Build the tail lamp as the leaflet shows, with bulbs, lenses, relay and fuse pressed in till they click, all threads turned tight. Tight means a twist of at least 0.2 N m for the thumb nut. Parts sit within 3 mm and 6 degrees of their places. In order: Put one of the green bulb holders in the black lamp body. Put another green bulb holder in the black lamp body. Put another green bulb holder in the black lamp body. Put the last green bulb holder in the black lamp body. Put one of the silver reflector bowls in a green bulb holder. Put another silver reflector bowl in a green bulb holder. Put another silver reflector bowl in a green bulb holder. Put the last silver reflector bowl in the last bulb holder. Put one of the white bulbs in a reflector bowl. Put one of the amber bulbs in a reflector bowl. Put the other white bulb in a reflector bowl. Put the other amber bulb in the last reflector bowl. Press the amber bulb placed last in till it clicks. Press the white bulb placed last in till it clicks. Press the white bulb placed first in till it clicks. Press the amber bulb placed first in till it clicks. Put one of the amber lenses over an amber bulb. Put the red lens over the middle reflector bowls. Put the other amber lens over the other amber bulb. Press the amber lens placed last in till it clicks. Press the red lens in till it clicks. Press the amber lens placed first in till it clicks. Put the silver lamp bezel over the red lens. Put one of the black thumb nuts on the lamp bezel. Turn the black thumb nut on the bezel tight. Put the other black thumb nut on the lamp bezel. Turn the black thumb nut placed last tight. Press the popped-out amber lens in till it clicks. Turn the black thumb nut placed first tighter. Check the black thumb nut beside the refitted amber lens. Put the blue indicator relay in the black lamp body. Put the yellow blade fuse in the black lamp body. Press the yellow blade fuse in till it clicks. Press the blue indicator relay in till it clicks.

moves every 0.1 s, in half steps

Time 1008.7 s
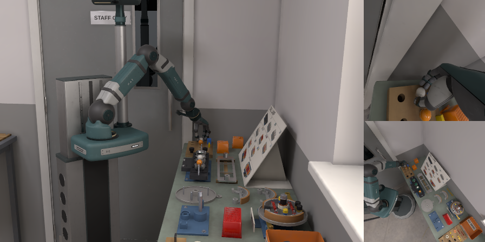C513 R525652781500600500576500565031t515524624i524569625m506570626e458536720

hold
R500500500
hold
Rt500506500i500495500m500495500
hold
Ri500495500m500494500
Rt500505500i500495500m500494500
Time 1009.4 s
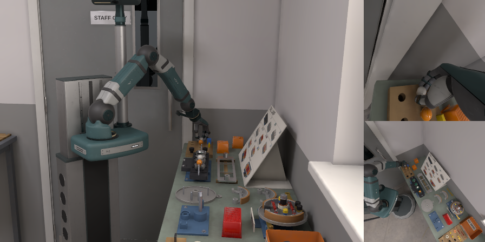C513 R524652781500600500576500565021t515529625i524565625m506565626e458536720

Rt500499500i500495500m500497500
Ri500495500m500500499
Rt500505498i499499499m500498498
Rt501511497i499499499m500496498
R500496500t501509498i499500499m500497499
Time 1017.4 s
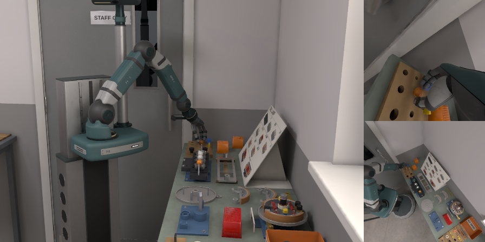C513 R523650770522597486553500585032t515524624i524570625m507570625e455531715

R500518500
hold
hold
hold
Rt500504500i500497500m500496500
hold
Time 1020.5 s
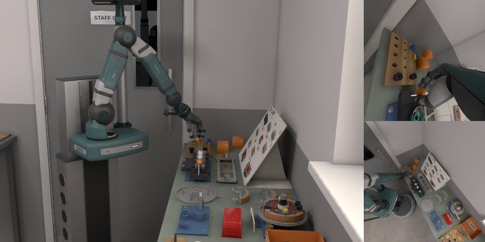C513 R517635720516597480577500563018t515529624i523561625m507563625e437514690

R524488407500524500500
R523504425498520500500
R518518450498512500500
R511526473t500506499i500497499m499497499
R504520488t500505499
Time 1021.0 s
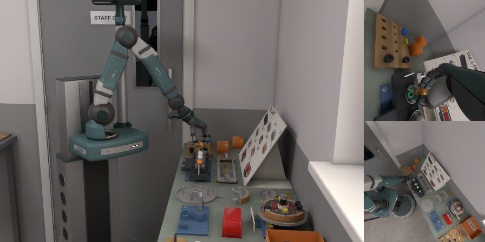C513 R521637707514597478584500554018t515529624i524561625m506563625e439515687

Rm500498499
hold
Ri500498500
hold
R500502500498498502500
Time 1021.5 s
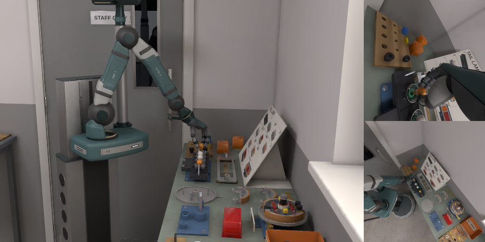C513 R521638706514597478584500554019t515529624i524561626m507563625e440515687

R500506500496494501500
R500512502496494501500
R500518500496496499500
R500520500498498500500
R500520500
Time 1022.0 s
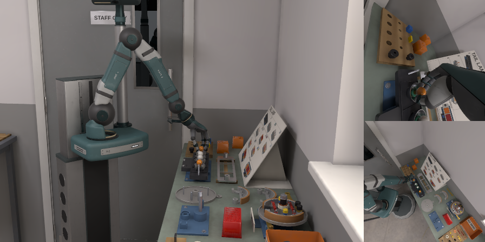C513 R521642706514596476582502557019t515529624i524561626m507563625e443516688

R500512500
hold
hold
hold
Rt500504499
Rt500502500i500499500m500499500
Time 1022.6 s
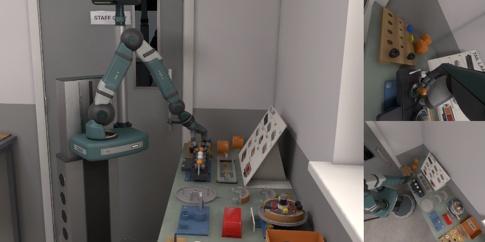C513 R521643706514596476582502557019t515529624i524561626m507563625e445517688

Rt500499500i500501500m500501500
Rt500497500i500503500m500503500
Rt500495500i500505500m500505500
Rt500493500i500510500m500506500
Rt500493500i500511500m500504500
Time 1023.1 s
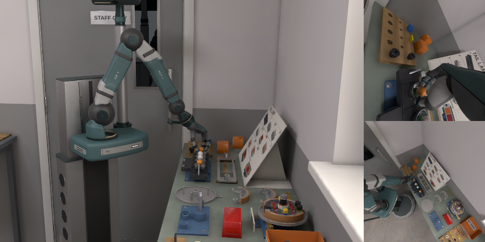C513 R521643706514596476582502557030t515523624i524567626m507569625e444517688

Rt500497500
Rt500501500i499502500
R500490500i500498500
R500476500t500502500
R500468500i500498500
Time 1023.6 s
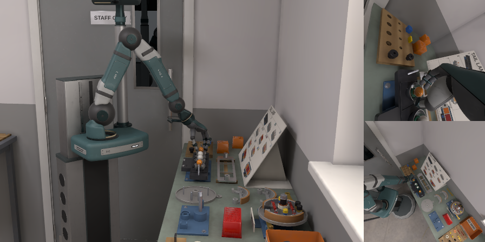C513 R521640706514596476582502557032t515523624i524570625m507570625e443516688

R500470500
R500480500
hold
hold
hold
R500500500502504500500t500504500i500495500m500495500
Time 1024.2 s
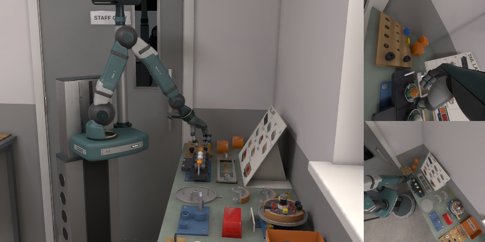C513 R521636706514596476582502557032t515523624i524570625m507570625e439515687

R500500500506508501500
R500500498510514504500t500504500i500494500m500495500
R500498498512518504500t500504500i500494500m500495500
R500498498515522505500t500504500i500494500m500495500
R501498496517526507500t500504500i500494500m500495500
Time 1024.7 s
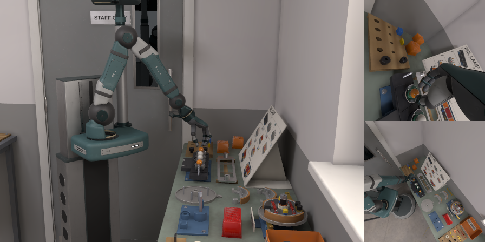C513 R521636706509598483589500546018t515529624i524561626m507562625e439515686

R501498496519528507500t500504500i500495500m500495500
R501498496517528507500t500504500m500495500
R501500496515524505500t500504500m500497500
R501500496513520504500t499504500
R500500498510516504500t500502499i500498499m500498499
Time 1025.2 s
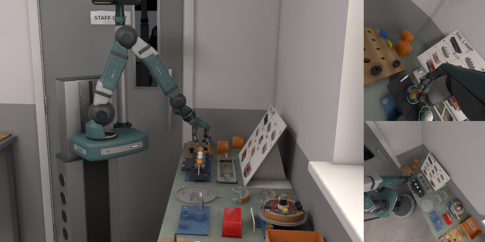C513 R520636706501600497597500524007t516535624i524556626m507557625e439515686

R500498498506510501500t500507497i499496498m499496498
Rt500502500i500499500m500499500
Rt500505499i499498499m500498499
R500500500500500500500t501509497i499496498m500496498
Rt500498501i500502501m500502501
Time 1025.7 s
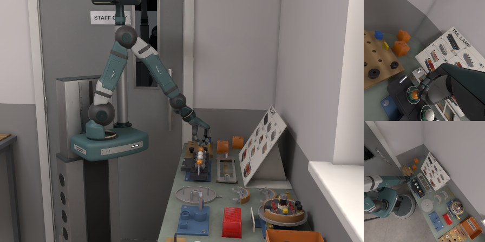C513 R521636706500600500598500520000t516542622i523553624m506553624e439515686

R500502500
R500510500
R498518502
R498522502
R498522500
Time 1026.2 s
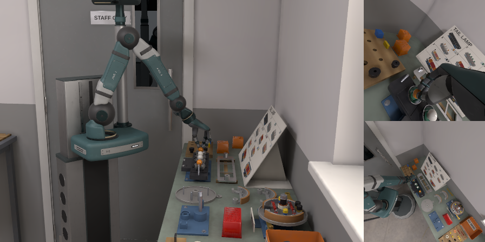C513 R521639706501600500598499520003t515538624i523556626m506555624e441515686

R498526500
R496528501m500503502
R494526501m500503503
R494526501
Rt500501500i500500499m501503504
Rm501504504
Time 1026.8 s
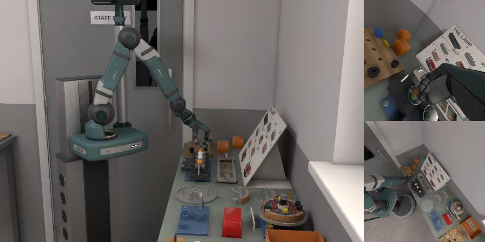C513 R521639706502600500598498520004t515537624i523556626m506555623e443516686

R494524501i500498499m501505503
R494510501t500505499m500502502
R494494499t500508498i500496499m500500501
R495480491500502502500t500508497i499496499
R495472479500506500500t501508497i499495499m500497499
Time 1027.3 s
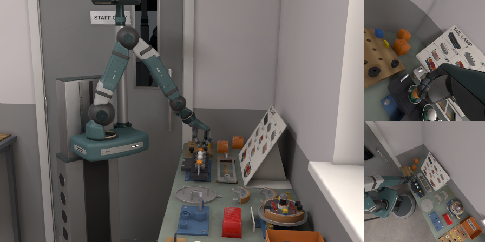C513 R520638705500600500598500520000t515542623i523553624m506556624e440515686

R493478454500512500500t500495502i500503501m500501501
R493492434500518500500
R495506432500518502500
R495512444500514500500
R498522465t500499500
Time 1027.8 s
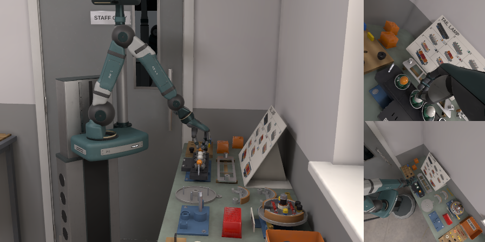C513 R519636692500600500600500507003t515538625i523556625m506556625e437514682

R499530484
R501530494
R496530497500500502500
hold
R494526499m500502503
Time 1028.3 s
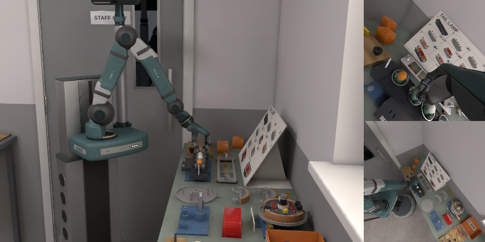C513 R520639690502600500600498506004t515537625i523556625m506555623e440515682

Rm500502504
hold
R494522501m501503505
R494510501t499502500m501504505
R494496499
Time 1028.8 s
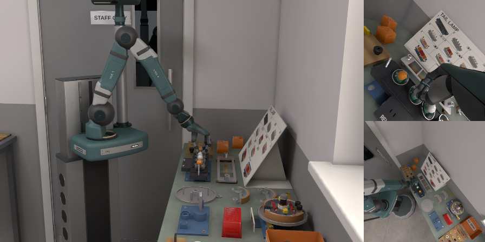C513 R519639690501600500600499506005t516538624i524557626m507559628e440515682

R497480493500502502500m500499500
R497472483500506500500m500498499
R498478463500510500500m499498498
R497492447500514500500t500499500
R497506445500514500500m500499498
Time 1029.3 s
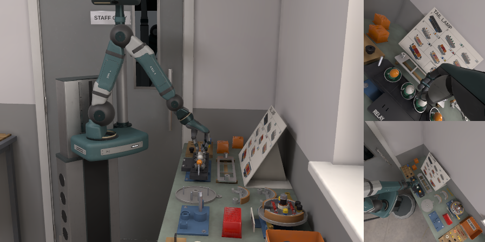C513 R518635683500600500600500499004t515538625i523556625m506557626e435513680

R497516455500512500500
R498524473
R500528490
R500526498
R496528499
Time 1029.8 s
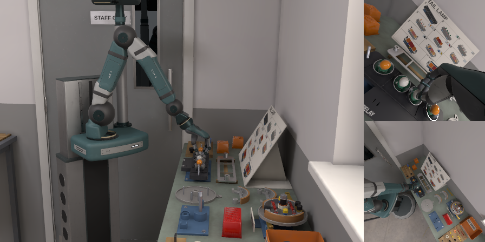C513 R519639677501600500600499494005t515537625i523556625m507556624e439514678

R496526499m500501502
hold
Rt501502499m500502503
Rm500502503
Rm499499501
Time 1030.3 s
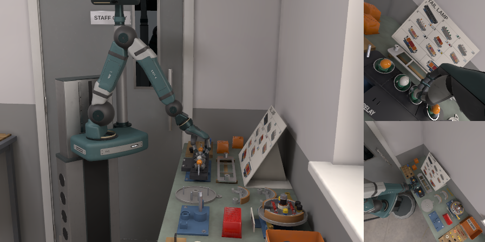C513 R518640677501600500600499494006t515538624i524557626m507559627e440515678

R498506500t500499501
R498490500t500503500i500497499m500495498
R499478492500502500500t500504499i499496499m500494497
R497472479500506500500t500505498
R495478455500512500500t500498501i500501501m500501500
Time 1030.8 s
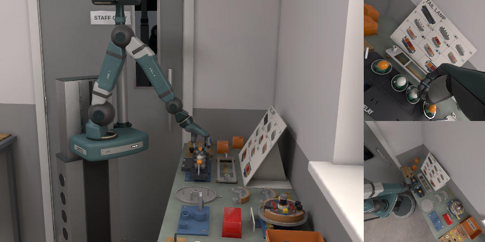C513 R518636675500600500600500492000t515541623i523554625m506554625e436513678

R493492434500518500500
R493504432500518500500
R493512442500514500500
R496520463500508500500
R499528484
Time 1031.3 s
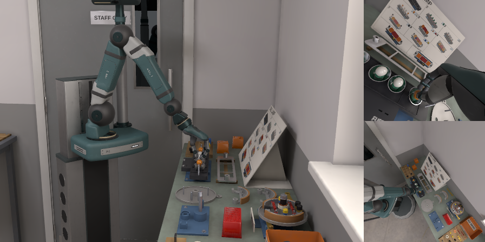C513 R517637662500600500598500479004t515537625i523556626m506556625e436514675

R499530494
R496530497500500500500
R494528501
R498524502t499500500i500500499
hold
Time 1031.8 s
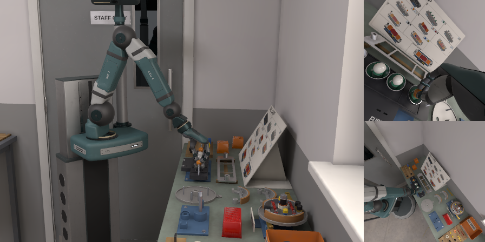C513 R517639661501600500598499478005t516538624i524557626m506558626e439515674

hold
R498508502t499494500i500505499m501503499
R500492502t498479500i501517499m501516499
R504474513502498500500t498462499i502532498m501531498
R512464526502496498500t499457497i500529500m500527500
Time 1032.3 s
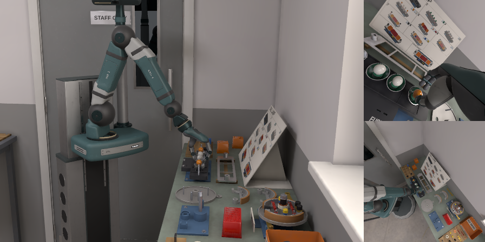C513 R517637662500600500598500479037t514521625i525573625m507573625e436514675

R526474553505494497500t501480499i499517501m499517500
R540490576509492495500t501497500m499505500
R545502593511490496500t501507502
R548504599511490496500t500505501i500499500
R548506603513490496500
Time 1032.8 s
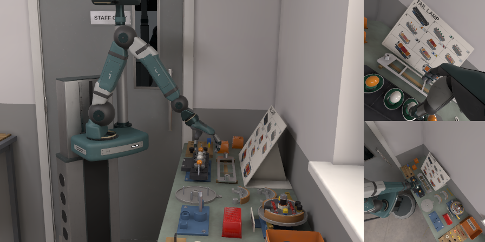C513 R527634681503600508599498486071t515503624i524590626m506589625e440515679

R550504604513492494500
R550504604513494494500
R550504604513494496500
R549506606514494498500
R550506604514496498500
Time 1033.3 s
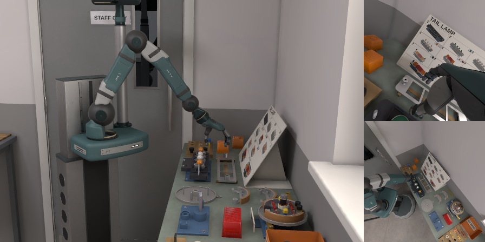C513 R540636707505598519600497492070t515504624i524589625m506589625e451520686

R548506601515496496500
R548506601515498496500
R548506601514498498500
R550504602514498500500
R548504601514500500500
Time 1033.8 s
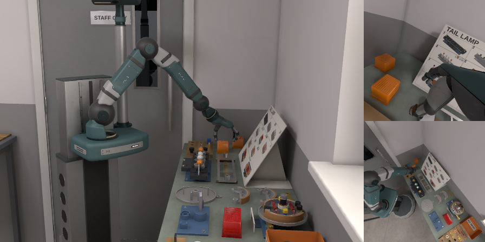C513 R553637733505595530600497494070t515504624i524589625m506589625e461527696

R548504599514500498500
R548506601514500498500
R548506599514502500500
R549506597514502500500
R549504597514504500500
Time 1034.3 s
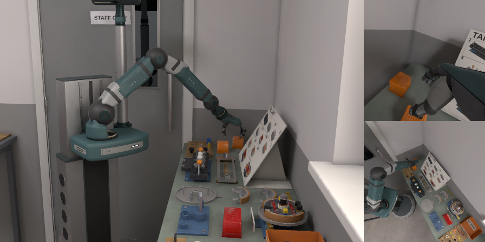C513 R565638759504591542600498493070t515504624i524589625m506589625e470539707

R544506590514504500500
R538510575512504500500
R526516549508502499500
R514518527
R504512511
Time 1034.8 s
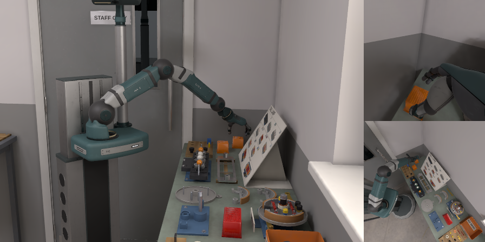C513 R574642776504587549600500491070t515504624i524589625m506589625e476551714

hold
hold
hold
R500510498502502500500
R500520500
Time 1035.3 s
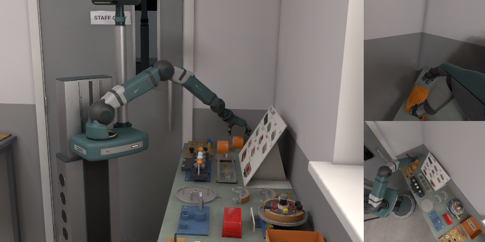C513 R574643777505587550600500490070t515504624i524589625m506589625e476552715

R500530500
R500534500
R500532498
R500524498
hold
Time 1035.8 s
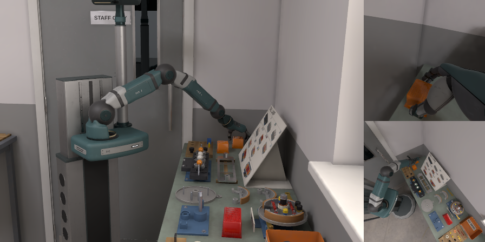C513 R574651777505586550600500490070t515504624i524589625m506589625e478556716

hold
R500500500
hold
Rt500505500i500495500m500495500
hold
Rt500505500i500495500m500495500
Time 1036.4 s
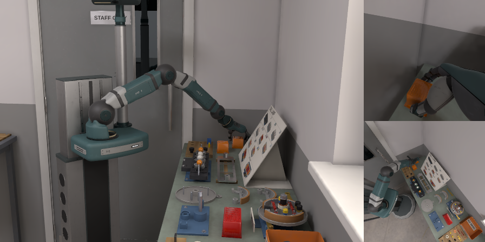C513 R574651777505586550600500490062t515508624i524585625m506585625e479557716

Rt500504500i500495500m500495500
Rt500504500i500495500m500495500
Rt500504500i500495500m500495500
Rt500504500i500495500m500495500
Rt500499500i500499500m501500500
Rt500508500i500497500m500498500
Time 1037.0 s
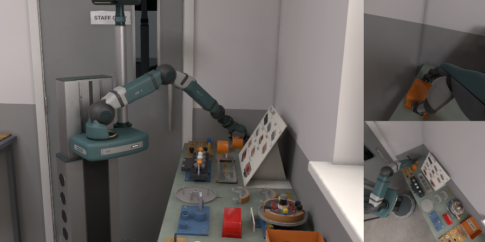C513 R574651777505586550600500490054t515510624i524579626m507580625e479557716

Rt501516498i499494499m500494498
R500496500t501522497i499491499m499491498
R498484500t501519497
R496466499t501520497i499488499m500489498
R482442501500498500500m500489498
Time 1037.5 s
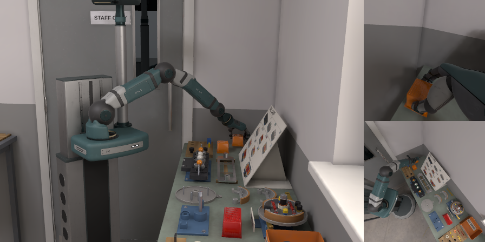C513 R573646777505586550600500490051t515514624i524579626m506579625e478555715

R465424502500496500500
R436428506500494500500
R410444507500492500500
R393466510500490500500
R386482513500488500500
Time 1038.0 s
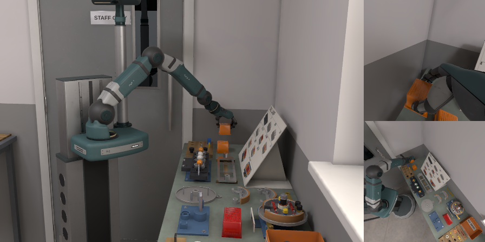C513 R553632778502586550600499497051t515513624i524579626m507579625e465537712

R385490521500486502500
R386490528498484502500
R387486536498482502500
R393482543500482500500
R403482547500482500500
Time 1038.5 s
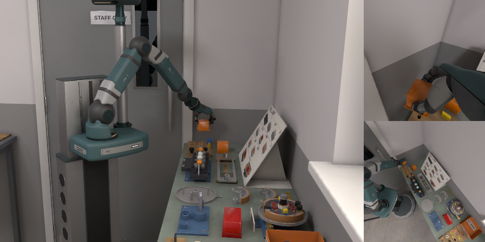C513 R525628786495587550599499511051t515513624i524579626m507579625e450526711

R415484545500482500500
R439496534500486500500
R462510522500492500500
R482512511
R493504507500498502500
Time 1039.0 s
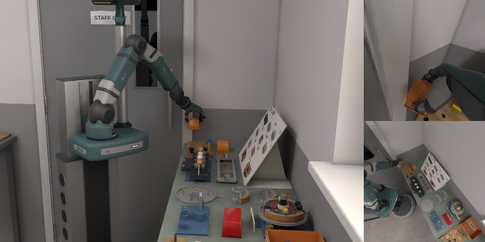C513 R514629791491587549598499519051t515513624i524579626m507579625e445524713

hold
hold
hold
B500500494
B500500483
B500500470
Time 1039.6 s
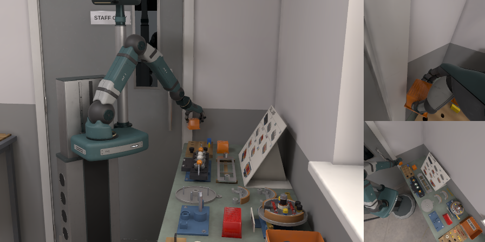C513 R515629790492587549598499518051t515513624i524579626m507579625e445524712

R503500496 B500500459
B500500448
B500500439
R500498498 B500500431
R500498498500500500500 B500500426
